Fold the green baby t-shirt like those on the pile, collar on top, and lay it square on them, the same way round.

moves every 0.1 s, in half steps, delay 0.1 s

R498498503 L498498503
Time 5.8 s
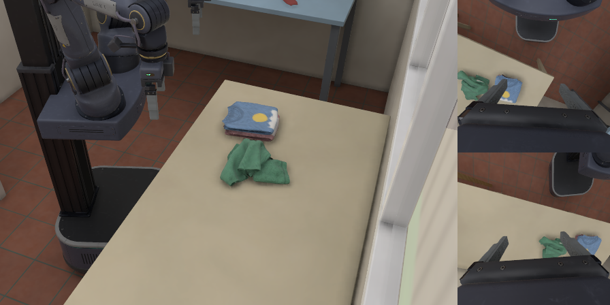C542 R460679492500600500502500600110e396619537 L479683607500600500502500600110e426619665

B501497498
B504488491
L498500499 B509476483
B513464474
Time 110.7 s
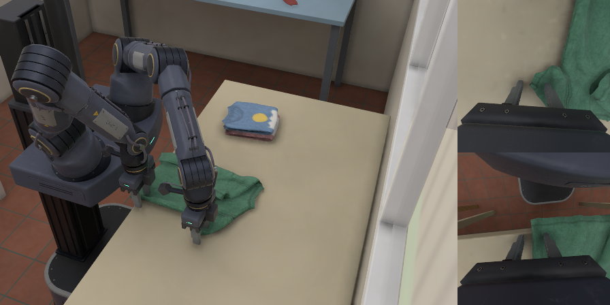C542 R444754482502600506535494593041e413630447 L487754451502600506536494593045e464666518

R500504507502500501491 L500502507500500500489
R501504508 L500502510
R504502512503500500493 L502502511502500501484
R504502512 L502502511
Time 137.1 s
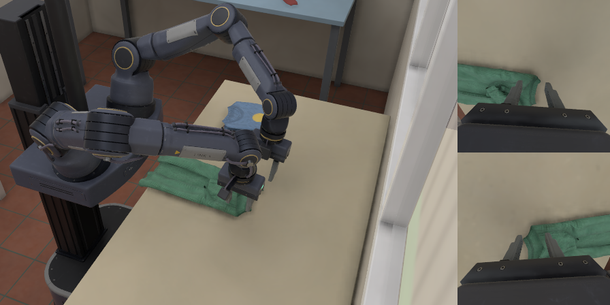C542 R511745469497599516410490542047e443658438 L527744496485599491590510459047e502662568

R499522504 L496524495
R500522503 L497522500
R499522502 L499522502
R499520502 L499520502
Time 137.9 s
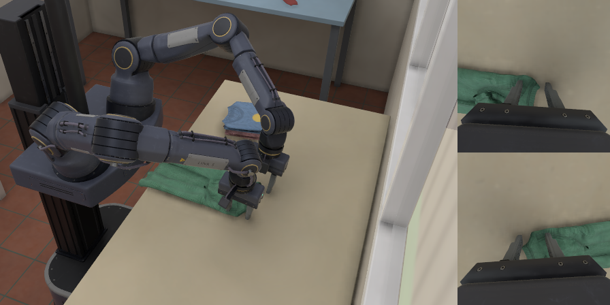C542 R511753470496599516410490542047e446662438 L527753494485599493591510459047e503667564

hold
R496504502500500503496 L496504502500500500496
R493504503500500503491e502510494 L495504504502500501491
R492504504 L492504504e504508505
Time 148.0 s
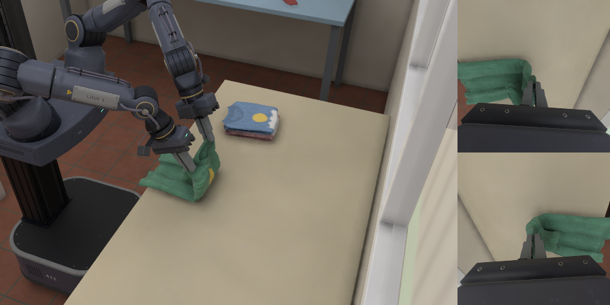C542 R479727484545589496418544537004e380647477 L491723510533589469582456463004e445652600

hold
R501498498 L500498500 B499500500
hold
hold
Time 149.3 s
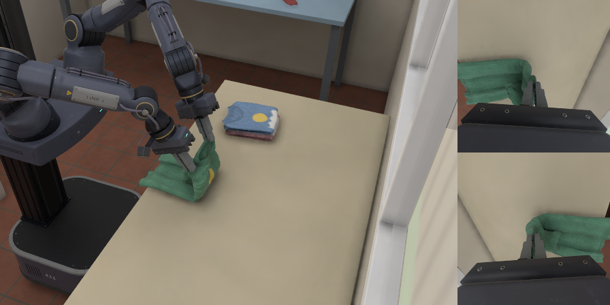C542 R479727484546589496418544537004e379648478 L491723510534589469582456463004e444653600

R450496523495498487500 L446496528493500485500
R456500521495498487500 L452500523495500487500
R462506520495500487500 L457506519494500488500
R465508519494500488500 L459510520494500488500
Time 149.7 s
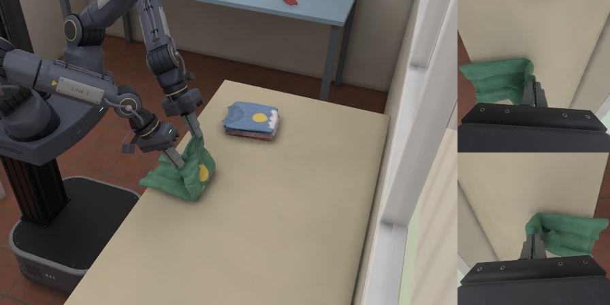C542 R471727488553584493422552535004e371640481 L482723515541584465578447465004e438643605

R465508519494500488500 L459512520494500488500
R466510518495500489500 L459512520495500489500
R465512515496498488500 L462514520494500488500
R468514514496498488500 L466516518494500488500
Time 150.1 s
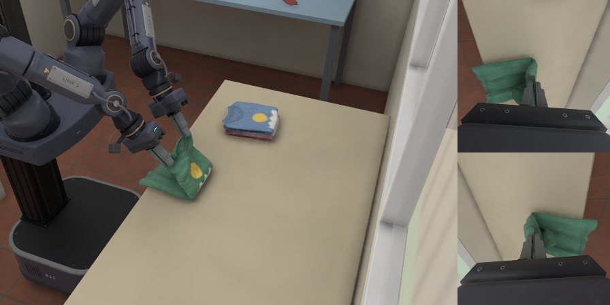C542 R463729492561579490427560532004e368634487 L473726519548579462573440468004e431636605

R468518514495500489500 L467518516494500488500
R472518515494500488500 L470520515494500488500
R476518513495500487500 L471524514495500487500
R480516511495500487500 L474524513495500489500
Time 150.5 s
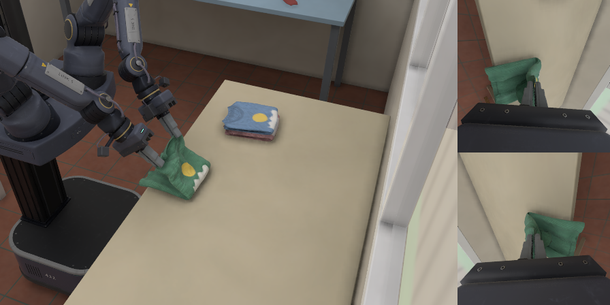C542 R457733494567574488432567530004e365634486 L466730522554573458567432470004e424633602

R480518511495500487500 L478524511495500489500
R481520509496498488500 L480522511494500488500
R484522509495498489500 L481524509494500488500
R485522507495500489500 L481524509494500491500
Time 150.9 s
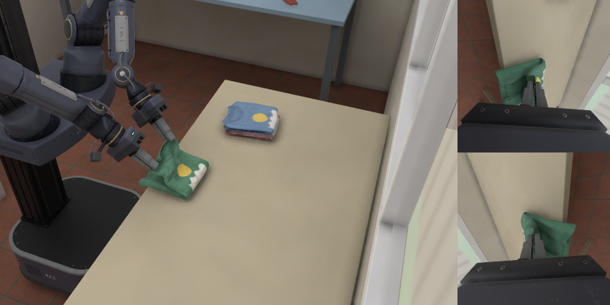C542 R453737496573567486438574527004e364641477 L462735524560567456562426472004e425635599

R489520509495500489500 L487524508494500491500
R490520508495498489500 L488524506495500489500
R493520507495498489500e499568453 L491524506495500489500
R493520507497500490500e485592438 L491524506496500492500
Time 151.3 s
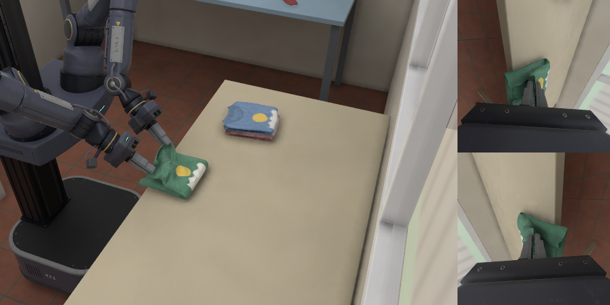C542 R450742498578561485443579524004e365650469 L459741525565560453556421475004e428639594

R493522507496498492500e469626429 L494524505496500492500
R497518505496498492500e450660428 L495522504496500492500
R499516504497500490500e441694441 L498520503496500492500
R498512499497502490500e432704465 L498518503496500492500e508516486
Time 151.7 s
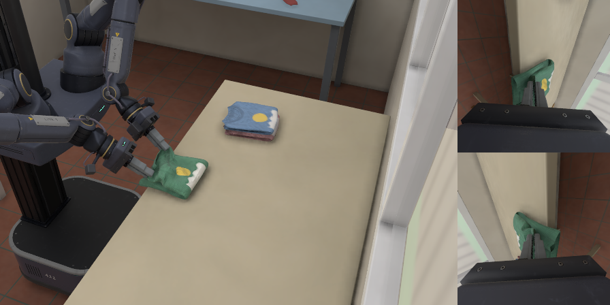C542 R449747499581556484448582522004e359675455 L457746526568555452551417478004e430645589

R497504498e452636488 Le508516489
R498500499
hold
hold
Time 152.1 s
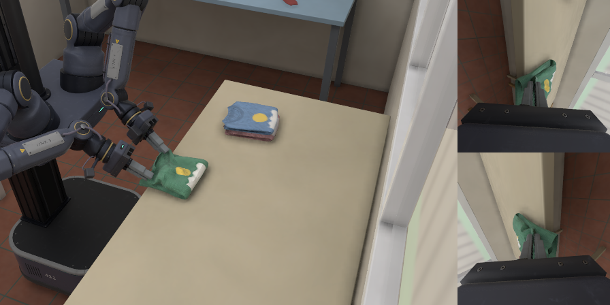C542 R449748498584552483451585521004e349703451 L457748526570552451549415479004e432648587

hold
hold
hold
L500498503
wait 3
R496498502 L498498503
R494500505e493518500 L494500505
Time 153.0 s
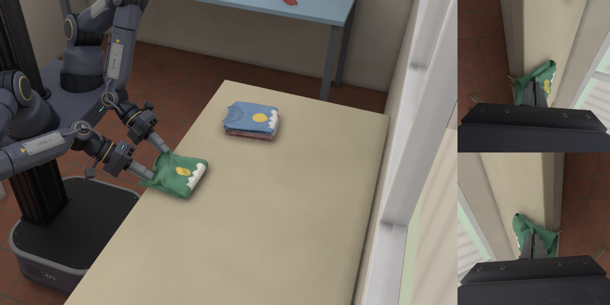C542 R449748498583552483451585521004e349703451 L457748526570552451549415479004e432648587

R491500506e490522500 L491500506
R491498506e489526502 L491500506
R491496506e489524502 L491498506
R491500506e489524502 L491498506
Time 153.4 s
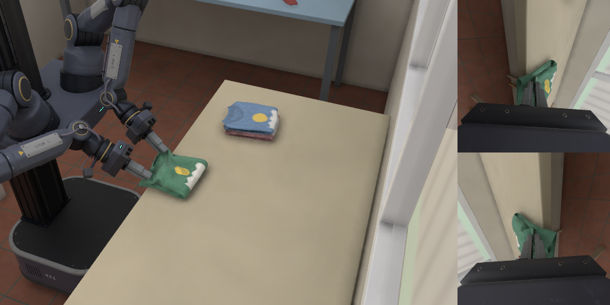C542 R448748499583552483451585521004e348707451 L456749527570552451549415479004e432648587

R491500506e490524503 L492498504
R494498505500500500510e492520501 L493498503500500500510
hold
hold
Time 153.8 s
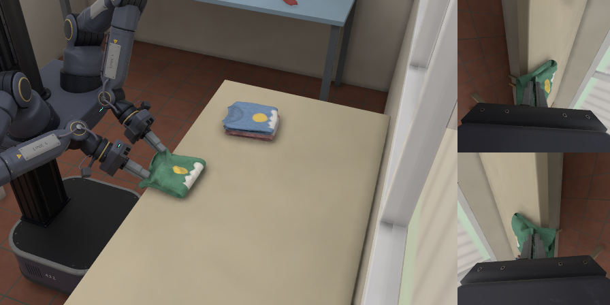C542 R446749499583553483451584521007e346711452 L455749527570552451549415479004e431648586

R499498502498500499500
hold
R492498504 L495498504
R488496506e489514502 L488498506
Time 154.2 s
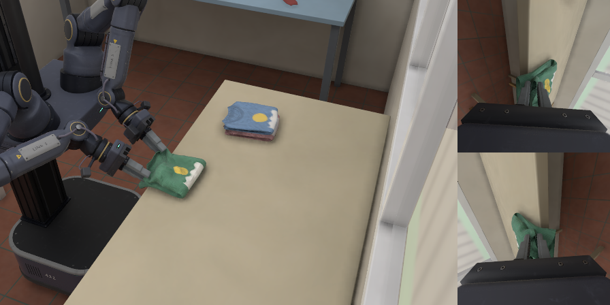C542 R446749499584552483451585521014e345712452 L455749527570552451549415479014e431648586

R483496507e484526506 L483496510
R480496511e481532506 L480496511
R478496511e479538509 L479494509
R478494511e476546513 L479496509
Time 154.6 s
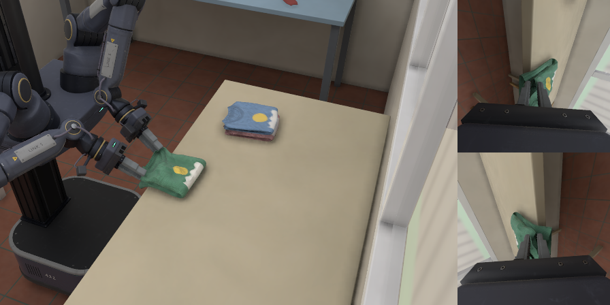C542 R442748501584552483451585521014e342716452 L451748529570552451549415479014e430647586

R479496512e478550514 L480496508
R479496512500500500504e480552518 L481496509500500500504
R483498510e480558522 L484498509
R485498511500500500513e480564528 L487500508500500500512
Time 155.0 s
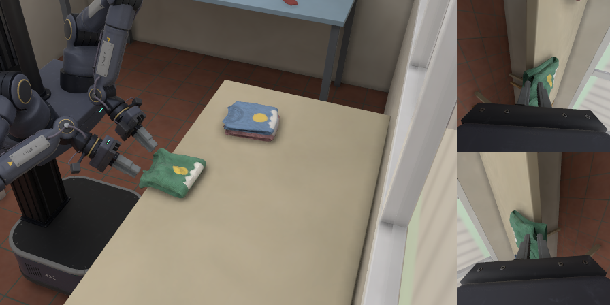C542 R438748503584552483451585521014e338726455 L447748530569552451549415479014e429647585

R485498511e481578538 L487500505
R485498511500500500521e483590549 L487498505498500499521
R486498512e486602566 L488498506
R488500511500500500505e490602581 L491498506500500500505
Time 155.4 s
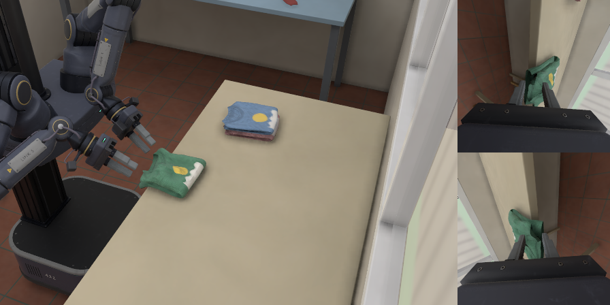C542 R435748505583552483451585521035e333742463 L445748531570552451549415479035e428647584

R491498509e494590579 L492500504
R494498505e500568566 L492500504
R497498505e502538538
hold
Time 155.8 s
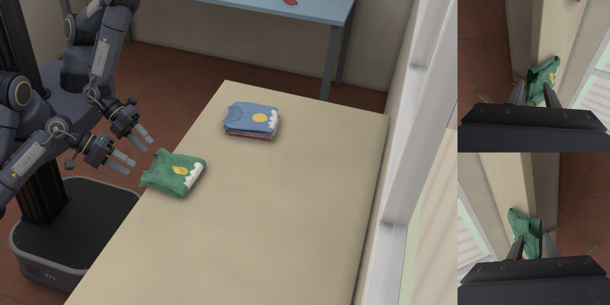C542 R434748506583552483451585521040e332760478 L443748532570552451549415479040e427647583

hold
R502502501500498500506e496492492 L504500501500500500506
R506506502501496498515e490484486 L507504500500500500515
R510508500503496500500e487482481 L510508500
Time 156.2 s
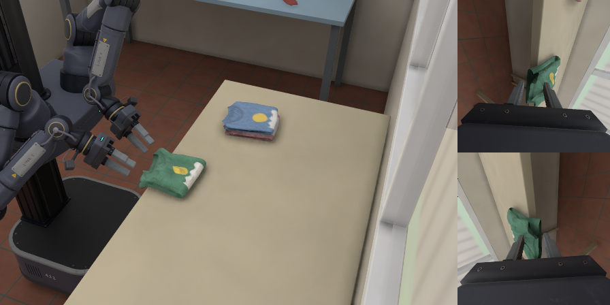C542 R434748506584552484451585521040e332762480 L444748531570552451549415479041e427647583

R513510499504494498525e484478481 L511510498500500500517
R514510500504492498500e482476480 L512512496
R513512499504492498511e484474481 L514512498500500500509
R516510499504492498500e487476481 L517510497
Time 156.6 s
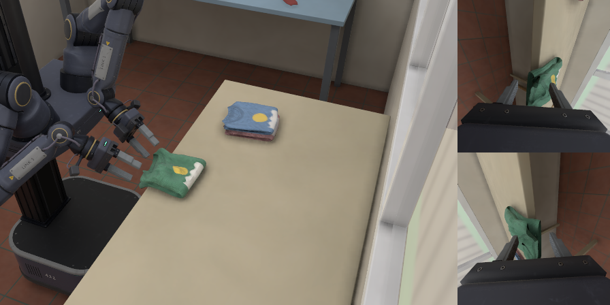C542 R437750505585552489451585521072e329757476 L446751530570552451549415479072e429649583

R516510499504494498505e491476481 L517510497498500499506
R517508497501496498500e499478480 L515508496
R517506497501496498503e504478481 L515506496500500500503
R517504497e509480480 L516504494
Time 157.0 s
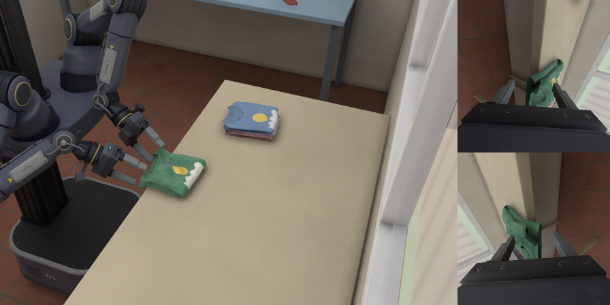C542 R440753504586551494451585521083e327752472 L450753529570552451548415479083e431651582

R517502497500500500503e515482481 L518502495
R519500494500500500500 L521500495
R522500493 L521500495500500500505
R523500492 L519500494
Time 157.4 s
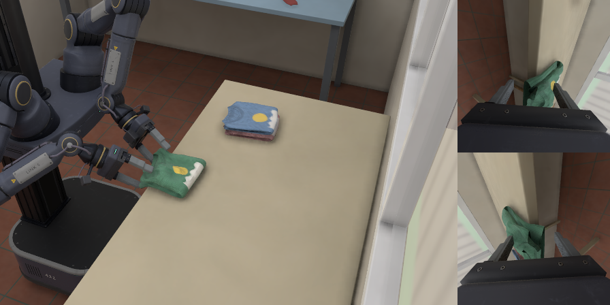C542 R445754503586551495451585521086e330749468 L454753528570552451549415479088e432652583

R522500493500500500503 L519500494
R519500494 L521500495
R518498495 L518500495
R515498496 L512500496
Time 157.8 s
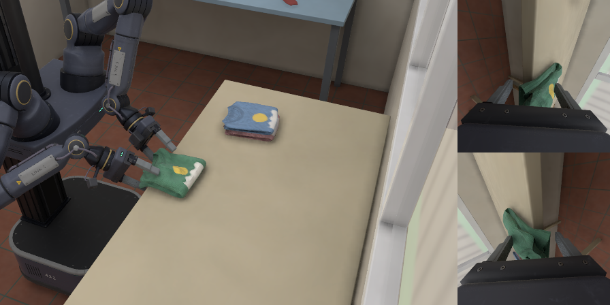C542 R449754501586551495451585521089e334748467 L459754526570552451549415479088e434653584

R510498497 L510498497
hold
hold
hold
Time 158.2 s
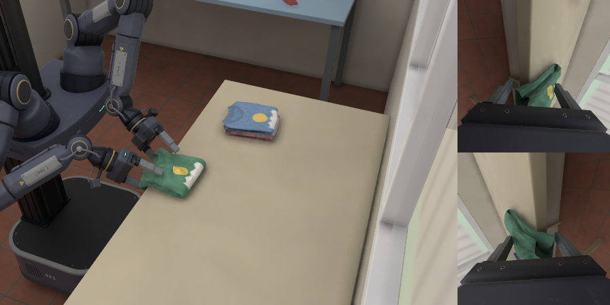C542 R451754500586551495451585521089e336747466 L460754525570552451549415479088e434653585

R500496503500500500497 L500496503500500500497
R500494503500500500490 L500492503500500500491
R498492503 L495492504
R492492504498500499482 L489494505500500500483
R489492505 L489494505
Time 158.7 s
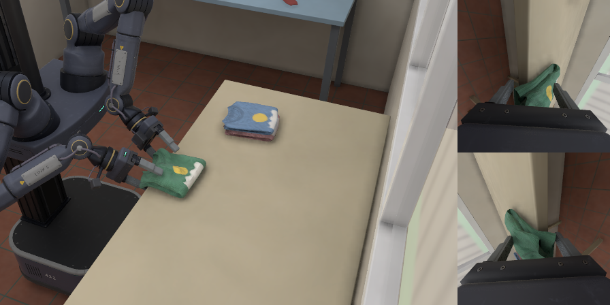C542 R451753501586551495451585521081e336747466 L460753525570552451549415479079e434652585

R488494506500500500490 L491494506498500499491
R491494506e498506503 L491494506
R491494506500500500490e498506503 L491494506500500500491
R492494504500500500490 L492492504
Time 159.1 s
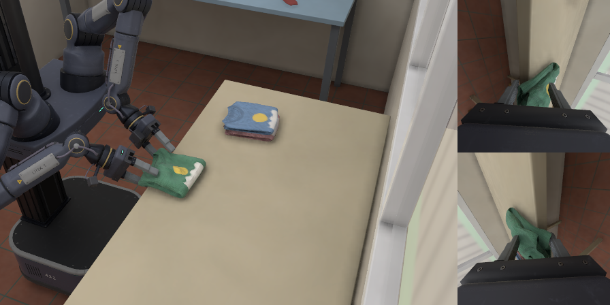C542 R449752501586551495451585521061e335747466 L458752526570552451548415479062e433651585

R494492505500500500490 L493492503500500500491
R495494504500500500490 L495494504
R498494503500500500490
L498496503
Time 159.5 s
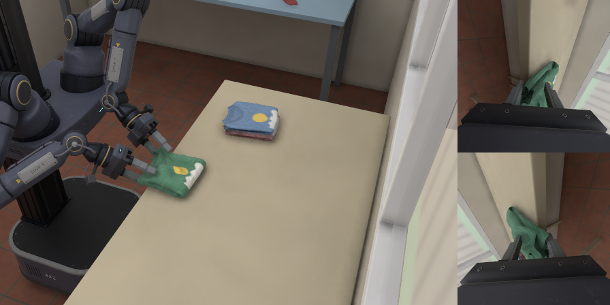C542 R448751502586551495451585521051e335747466 L457751526570552451549415479044e433650586

hold
R499498502498500499503
R499498502498500499492 L500500503500500500491
R498498503500500500500 L500498503
